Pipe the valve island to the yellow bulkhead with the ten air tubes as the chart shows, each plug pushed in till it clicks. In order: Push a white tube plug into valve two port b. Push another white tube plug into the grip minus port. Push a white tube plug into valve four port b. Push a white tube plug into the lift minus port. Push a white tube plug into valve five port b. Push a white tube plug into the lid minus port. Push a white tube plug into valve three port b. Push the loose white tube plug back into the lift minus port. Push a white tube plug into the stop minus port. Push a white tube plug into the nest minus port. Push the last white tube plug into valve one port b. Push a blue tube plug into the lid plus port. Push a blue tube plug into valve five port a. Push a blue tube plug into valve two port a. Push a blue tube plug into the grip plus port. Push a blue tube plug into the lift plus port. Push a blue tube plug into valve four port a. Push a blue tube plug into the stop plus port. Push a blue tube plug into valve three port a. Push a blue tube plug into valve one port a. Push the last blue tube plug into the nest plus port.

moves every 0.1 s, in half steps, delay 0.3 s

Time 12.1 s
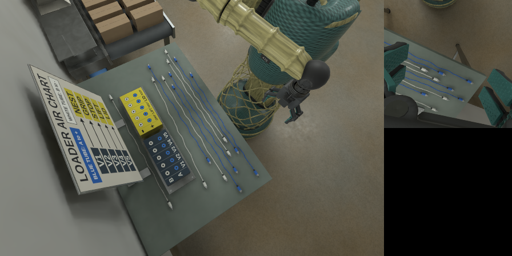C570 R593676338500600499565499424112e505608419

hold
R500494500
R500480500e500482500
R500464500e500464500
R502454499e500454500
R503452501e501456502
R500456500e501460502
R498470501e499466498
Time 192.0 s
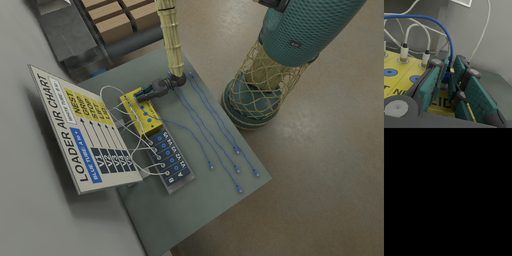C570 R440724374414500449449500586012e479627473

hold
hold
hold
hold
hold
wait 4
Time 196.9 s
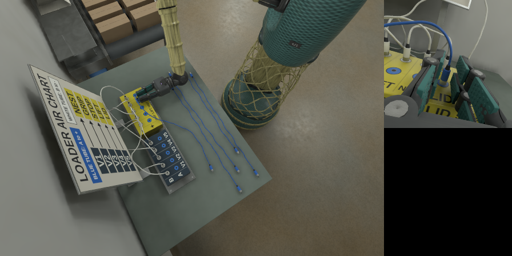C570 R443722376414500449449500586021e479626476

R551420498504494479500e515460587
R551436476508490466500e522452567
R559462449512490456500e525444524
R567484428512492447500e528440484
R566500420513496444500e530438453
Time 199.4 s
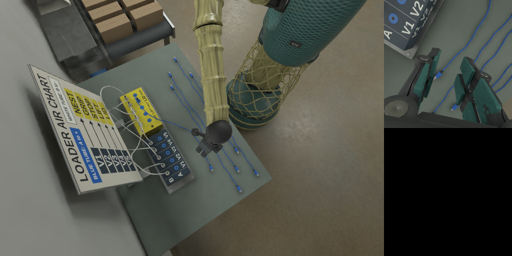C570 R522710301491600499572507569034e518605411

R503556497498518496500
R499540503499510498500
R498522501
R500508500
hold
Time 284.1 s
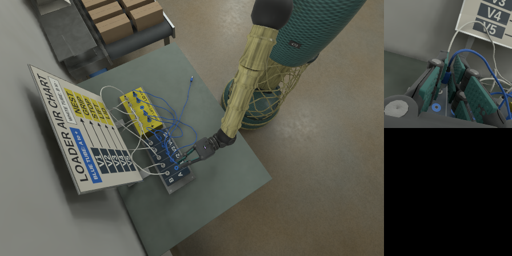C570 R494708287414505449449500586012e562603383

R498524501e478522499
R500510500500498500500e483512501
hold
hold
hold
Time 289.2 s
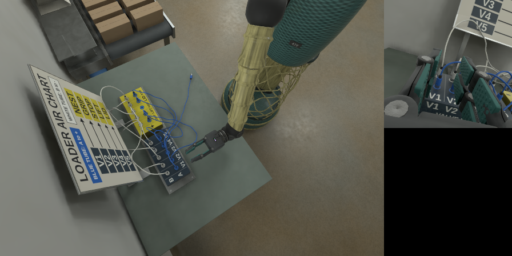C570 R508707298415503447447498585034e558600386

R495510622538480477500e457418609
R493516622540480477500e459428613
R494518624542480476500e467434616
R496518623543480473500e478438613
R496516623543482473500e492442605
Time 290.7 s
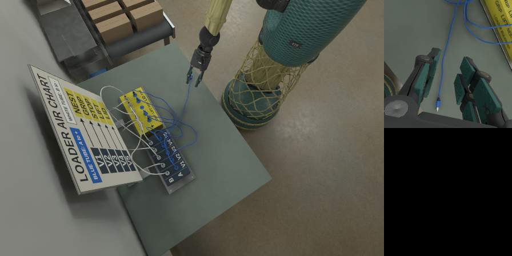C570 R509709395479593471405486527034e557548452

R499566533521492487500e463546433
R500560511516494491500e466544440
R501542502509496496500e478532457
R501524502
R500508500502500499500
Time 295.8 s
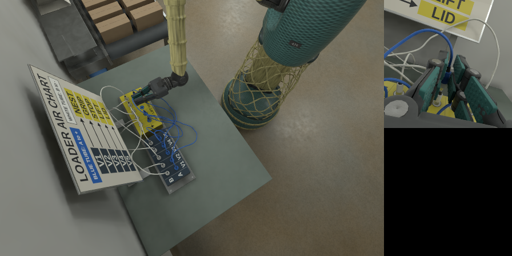C570 R442707361414503449449499586012e492605456

R507512512
hold
hold
hold
hold
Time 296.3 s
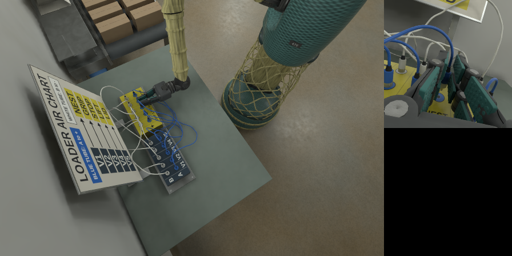C570 R445718365414500449449500586012e489613453

R502498499
R504498498
hold
hold
hold
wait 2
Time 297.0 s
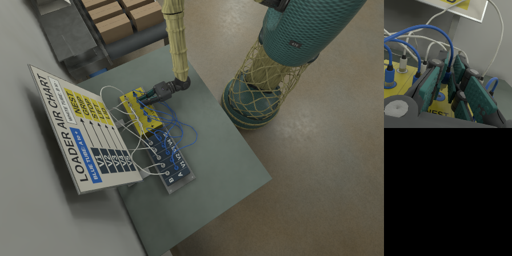C570 R445718365414500449449500586012e489613453

R500508500
R498516501
R500518500
R500514500e489522509
R502512499e484530518
R501516502e485530515
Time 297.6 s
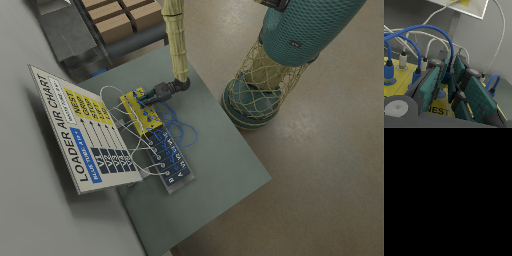C570 R445721365414500449449500586012e489615452

R501522502e491522504
R500528500e494520496
R500526500
R500516500
R500506500
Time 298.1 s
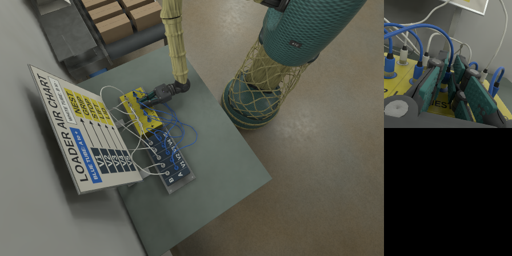C570 R445724365414499449449500586012e486620454

R501498502
R501498502
R501500502
hold
hold
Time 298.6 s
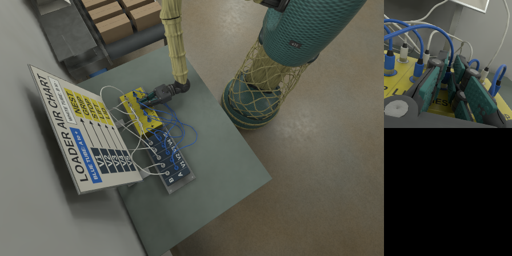C570 R445724365414500449449500586012e485621455

hold
R502500499500500500510
R502500499500500500509
hold
hold
R503498501
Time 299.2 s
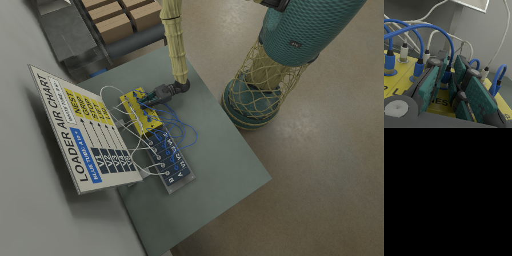C570 R445724365414500449449500586020e485621455

R509496507
R521492513500500500513
R537480521
R552466530e506470519
R561450537e511456526
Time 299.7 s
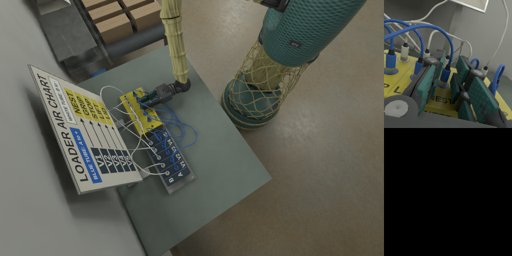C570 R446724366414500449449500586021e485621455

R568436537
R566426537
R560420535
R556418535501502502500e521440545
R554418531e525440544
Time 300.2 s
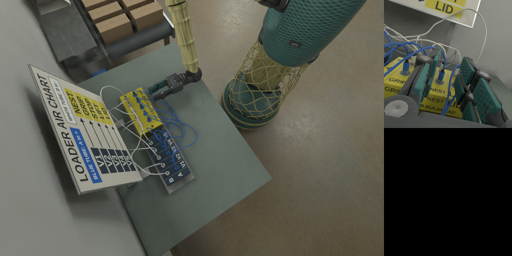C570 R462712375414500448448500586034e487611463

R548426525e523448540
R540442522e518460533
R526462515e514476522
R514478507e507486512
R505490502
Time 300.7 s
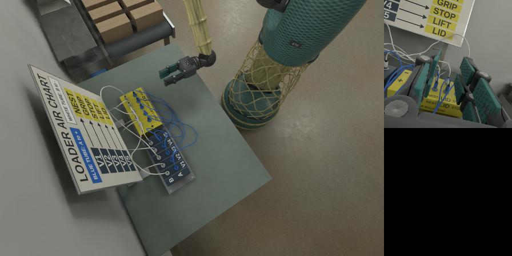C570 R476691384414500448448500586034e492596477

hold
R502500499
hold
hold
hold
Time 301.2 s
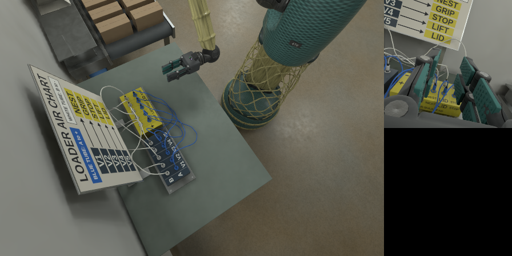C570 R479687385414500449449499586034e494592480

hold
hold
hold
hold
hold
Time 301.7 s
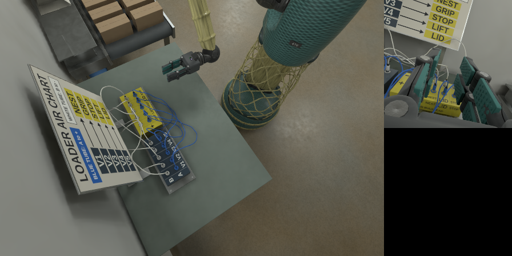C570 R479687385414500449449500586034e494592480

done
